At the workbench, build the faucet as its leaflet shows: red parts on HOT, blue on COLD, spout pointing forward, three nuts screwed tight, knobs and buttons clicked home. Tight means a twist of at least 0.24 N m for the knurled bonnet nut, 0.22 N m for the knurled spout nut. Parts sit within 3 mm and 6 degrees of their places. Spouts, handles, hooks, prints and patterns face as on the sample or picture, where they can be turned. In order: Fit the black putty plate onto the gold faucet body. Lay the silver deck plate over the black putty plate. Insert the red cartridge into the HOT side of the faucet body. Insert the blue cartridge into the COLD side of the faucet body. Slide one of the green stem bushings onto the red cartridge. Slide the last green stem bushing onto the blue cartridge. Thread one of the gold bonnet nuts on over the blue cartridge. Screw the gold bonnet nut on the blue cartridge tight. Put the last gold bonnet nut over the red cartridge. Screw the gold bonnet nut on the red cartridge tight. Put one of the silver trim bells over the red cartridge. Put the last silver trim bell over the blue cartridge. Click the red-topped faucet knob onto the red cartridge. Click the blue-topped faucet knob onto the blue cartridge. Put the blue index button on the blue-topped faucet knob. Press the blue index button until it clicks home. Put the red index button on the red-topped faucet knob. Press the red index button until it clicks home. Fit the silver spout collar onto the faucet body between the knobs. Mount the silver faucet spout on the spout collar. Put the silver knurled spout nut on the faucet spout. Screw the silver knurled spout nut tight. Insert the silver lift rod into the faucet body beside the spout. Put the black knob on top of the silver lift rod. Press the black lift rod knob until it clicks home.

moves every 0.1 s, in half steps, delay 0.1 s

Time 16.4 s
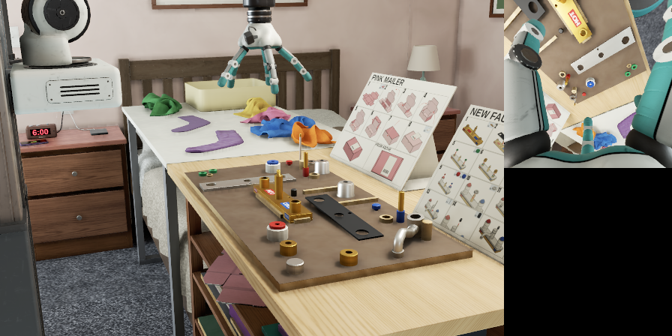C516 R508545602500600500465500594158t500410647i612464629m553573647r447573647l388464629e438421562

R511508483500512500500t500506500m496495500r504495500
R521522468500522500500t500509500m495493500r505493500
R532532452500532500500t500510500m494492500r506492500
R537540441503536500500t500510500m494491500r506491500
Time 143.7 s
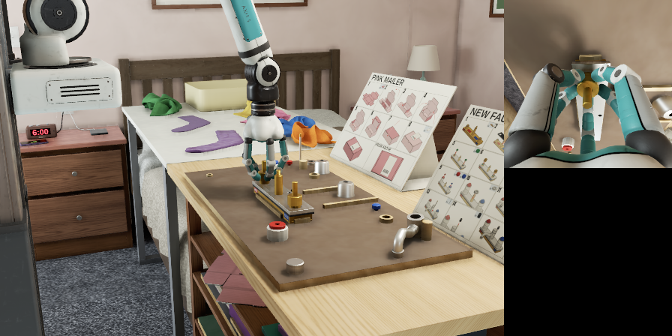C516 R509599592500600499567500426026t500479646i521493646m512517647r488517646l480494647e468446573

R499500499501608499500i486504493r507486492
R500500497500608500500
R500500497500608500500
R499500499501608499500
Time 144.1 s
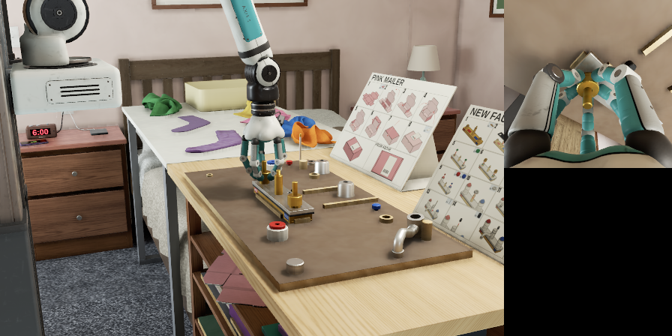C516 R509599592500600500494500400026t500479646i520493646m512517647r487517646l480494647e468446573

R499500499501608499500
R499500499500606500500
R499500499500578500500
R499500499500538500500
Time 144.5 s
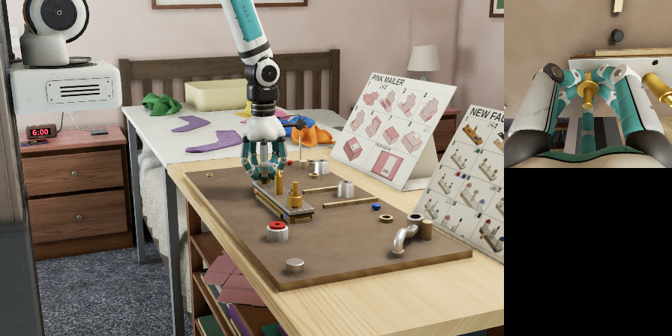C516 R509599592500600500427500432026t500479646i521493646m512517647r487517646l480494647e468446573

R499500499500512500500
hold
hold
R500500497500496500500t500507497i491503496m494492495r504491495l511503495
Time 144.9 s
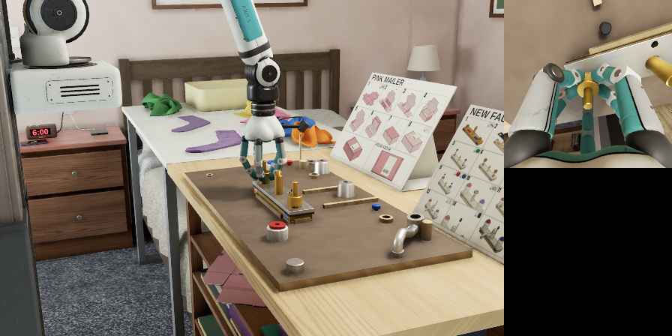C516 R509599592500600500420500440026t500479646i521493646m512517647r487517646l480494647e468446573

R500500497500490500500t500502499i498501499m498498499r501498499l503501499
R499500499500476500500t500499500i501500500m501500500r500501500l499500500
R499500499500456500500m501500500
R499502499500428500500t500499500i501499500m501500500r500501500
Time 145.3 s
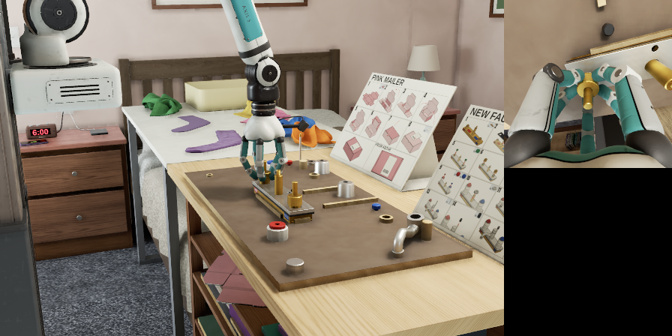C516 R509599592500600500429500430029t500477647i522493647m513518647r486518647l478493647e468446573

R499502499500406500500t500499500l499500500
R499502496500394500500t500496499i503498499m502502499r498503499l496499499
R499500496500392500500t500495500i504498500m504504499r497504500l494498499
R500500497501392501500i504499500
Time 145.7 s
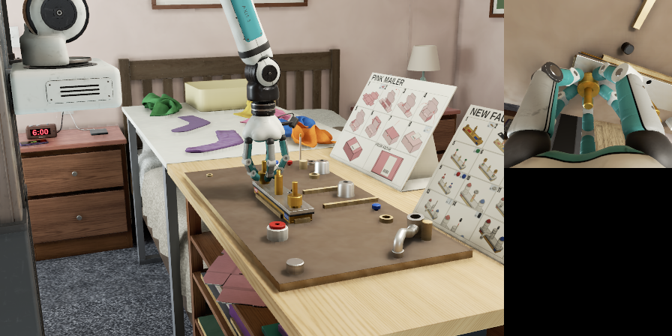C516 R509599592500600499490499401033t500475646i524492646m514520647r486520646l477493647e468446573

R499502499501392501500m502503500l497499500
R499502499500392500500
R499502499501392499500
R499500499500392500500
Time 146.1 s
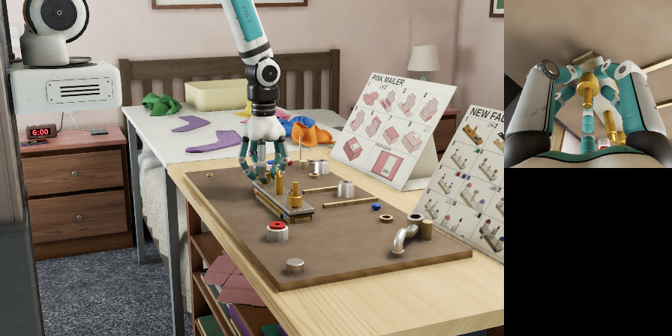C516 R509599592500600500564500423040t500472647i527491647m517523646r483523647l473491646e468446573

R499500496500392500500
R500500497500392500500
R500502497500392500500
R499502499500392500500
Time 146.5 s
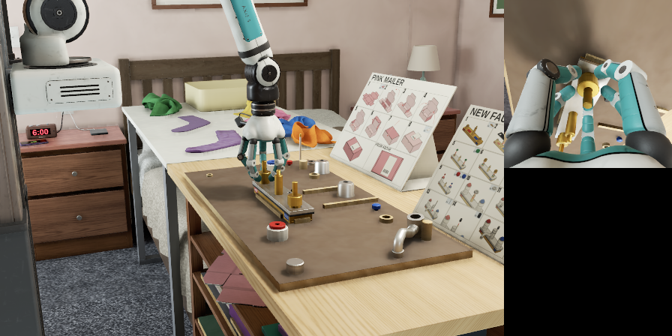C516 R509599592500600500600500492040t500472647i527491647m517523646r483523647l473491646e468446573

R497502497500392500500
R497500497500392500500
R500500497500392500500
R500500497500392500500
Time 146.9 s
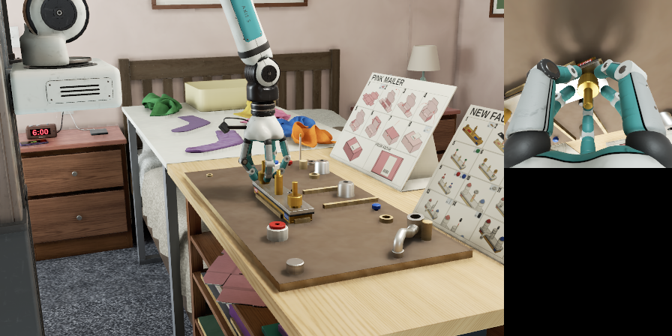C516 R509599592500600500569500573040t500472647i527491647m517523646r483523647l473491646e468446573

R499502499500394500500
R499502499500394500500
R499502499500392500500
R500500497500392500500
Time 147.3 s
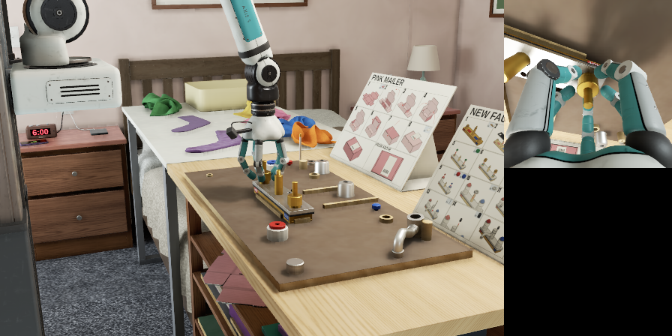C516 R509599592500600500507500600040t500472647i527491647m517523646r483523647l473491646e468446573

R499500499500392500500
R499500499500392500500
R497502497500392500500
R499502496500392500500
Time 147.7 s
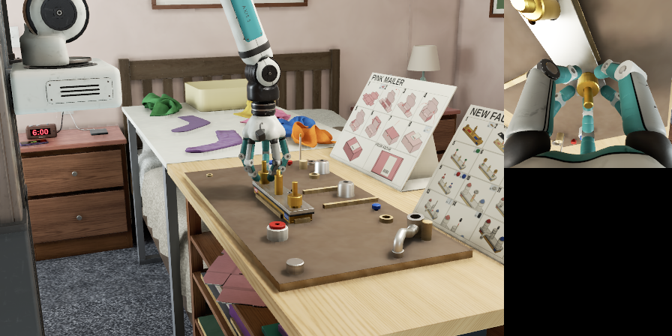C516 R509599592500600500434500575040t500472647i527491647m517523646r483523647l473491646e468446573

R500502497500392500500
R499500499500392500500
R499500499500408500500
R499500499500430500500
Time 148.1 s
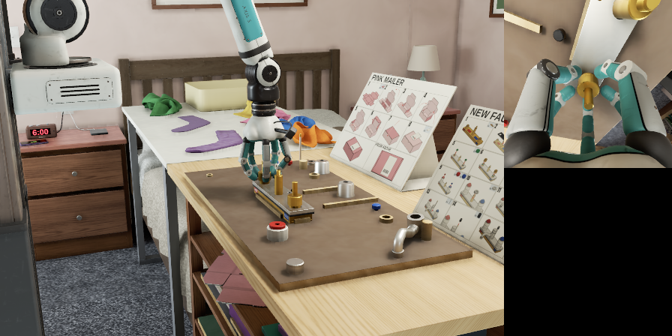C516 R509599592500600500400500506040t500472647i527491647m517523646r483523647l473491646e468446573

R500502497501458499500
hold
R499500496500498500500
hold
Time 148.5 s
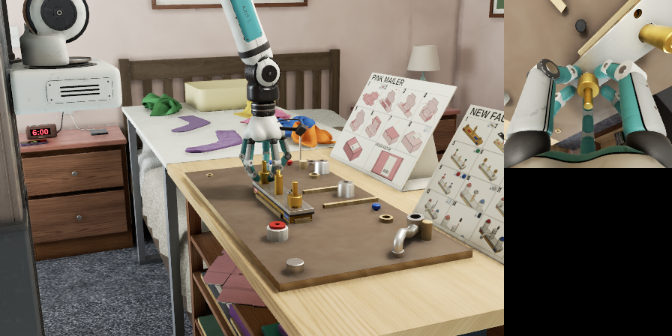C516 R509599592500600500402500480040t500472647i527491647m517523646r483523647l473491646e468446573

Rt500501500i499500500r501499500
R499502499500502500500t500504500i496502500m498497500r503497500l504501500
R499502499500506500500t500505500i495502500m497496500r503496500
R499502499500512500500t500505500i495502500r503496500l505501500
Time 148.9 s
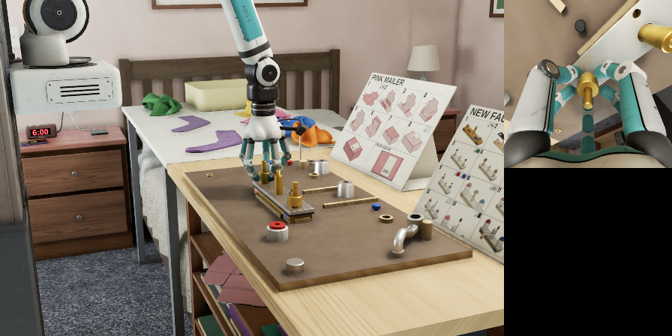C516 R509599592500600500402500481037t500474647i525492647m516522646r485521647l474492647e468446573

R499500499500518500500t500505500i495502500m497496500r503496500l505502500
R500500497500536500500t500505500i495502500m497496500r503496500l505502500
R499502496501558499500t500499500i499500500m497496500r503495500l505502500
R497502497501580499500t500502499i496501498m498498499r502497498l502500499
